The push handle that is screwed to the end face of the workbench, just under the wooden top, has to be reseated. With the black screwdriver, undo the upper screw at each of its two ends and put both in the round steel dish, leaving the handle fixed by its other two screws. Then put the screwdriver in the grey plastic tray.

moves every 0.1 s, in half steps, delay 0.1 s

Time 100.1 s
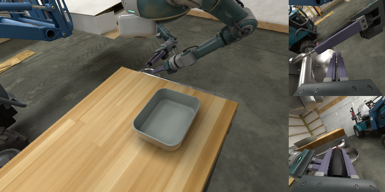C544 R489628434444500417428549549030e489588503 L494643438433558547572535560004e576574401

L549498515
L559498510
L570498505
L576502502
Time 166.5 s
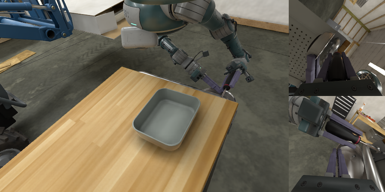C544 R567643387568550446459465416005e502604469 L565628376444499417550420467032e566584420

L502496498431500396500
L502496500433500398500e504494503
L500496500433498398500
L500496500431498396500e503492504
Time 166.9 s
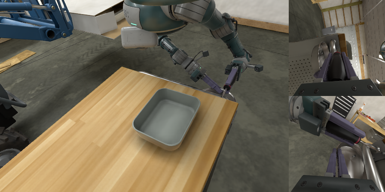C544 R567643387568550446459465416005e502604469 L566628376444500417485402511032e567583421

L500496500433500398500
L500496500433500398500e506494499
L498496502433500396500
L498498502431500396500e504492501
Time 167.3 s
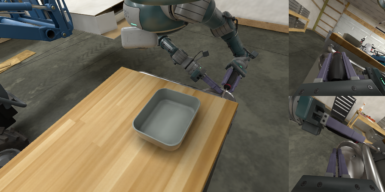C544 R567643387568550446459465416005e502604469 L566627376444500417430447548032e567582421

L498498502436500403500e506494501
L495498493456500436500
L491498489487500478500e505488507
L493500489522500533500e510490499
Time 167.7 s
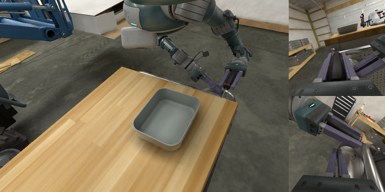C544 R567643387568550446459465416005e502604469 L565627376444500417419518555032e568581422

L497502492549500575500
L499504492564502597500
L499504492569502604500
L499504492569502604500
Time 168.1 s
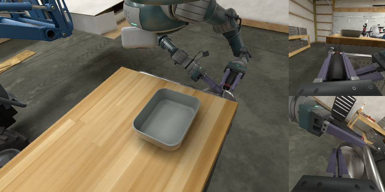C544 R567643388568550446459465416005e502604469 L565627375444500417420473554032e570580421

L497504494571502604500
L497504494571502606500
L495504493571502606500
L495506493569500606500
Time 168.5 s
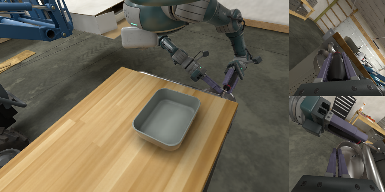C544 R567643387568550446459465416005e502604469 L565627375444500417463411526032e572579418

L495504495569502604500
L495504495569502606500
L495504495569502604500
L493502495571502606500
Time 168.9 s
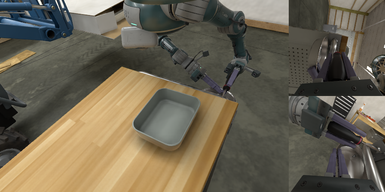C544 R567643387568550446459465416005e502604469 L565628375444499417530407481032e573580416

L493502495571502606500
L495502495569502604500
L493502495569502606500e500500498
L493500495569502606500e492498515
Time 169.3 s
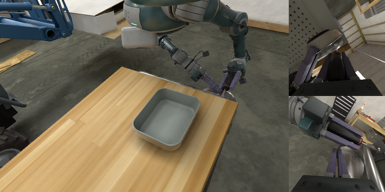C544 R567643387568550446459465416005e502604469 L564628376444500417577463448032e575579414

L493500495571502606500e487498522
L495498495569502604500e489498519
L495498495569502604500e492498515
L495498495569502606500e492498513
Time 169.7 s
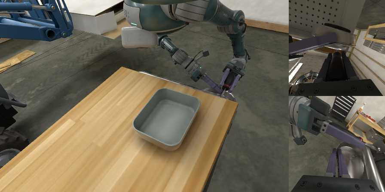C544 R567643388568550446459465416005e502603469 L564628376444500417574545450032e573579417

L495498493569502606500e490498513
L497496494569500606500e492498511
L497496494569500604500e495496509
L497498494569500606500e495496507
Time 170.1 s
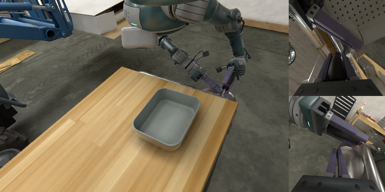C544 R567643388568550446459465416005e502604469 L564627376444500417523596484032e571579420

L499498492569502606500e497498504
L499498492569502604500e500500502
L499498492565502600500e500498502
L497500492544500566500
